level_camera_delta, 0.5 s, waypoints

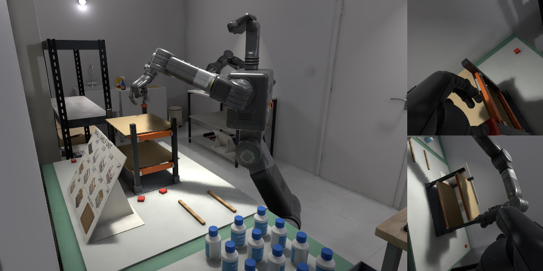R 35 189 1713, -53 84 -13, -24 -30 -92, 96, tips 15 -12 123, 23 106 124, 7 106 125, -10 40 66, -21 39 59. L -334 260 1414, 0 100 0, 84 0 55, 32, tips 15 -23 125, 24 -71 126, 6 -70 126, -10 -40 66, -21 -39 59. Base. Camera 598, 0 30 95, 100 0 0

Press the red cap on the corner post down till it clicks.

R502500500t501500500i500500500m500500500r500500500l500500500 L501515500500500500501t500501500i500500500m500500500r500499500l500500500 B500500500
